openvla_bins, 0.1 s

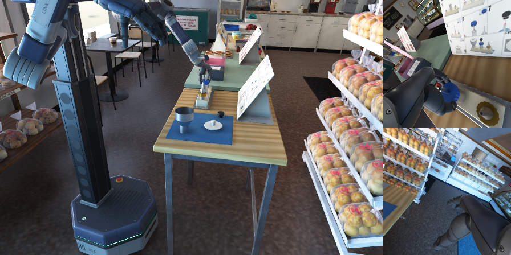R -126 -230 697, 21 78 59, 95 -2 -31, 96, tips 15 -12 123, 21 106 124, 4 106 125, -13 107 122, -28 104 102. L 79 -280 1577, -2 88 48, -73 31 -61, 47, tips 16 -16 124, 24 -78 125, 6 -77 125, -10 -40 63, -21 -39 57. Base. Camera 1460, 2 -88 -48

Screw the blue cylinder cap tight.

128 128 128 128 128 128 255 128 128 128 128 128 128 128 128 128 128 128 128 128 128 128 128 129 128 127 164 147 83 128 128 128 128 128 128 128 128 128 128 128 128 128 128 128 128 128 128
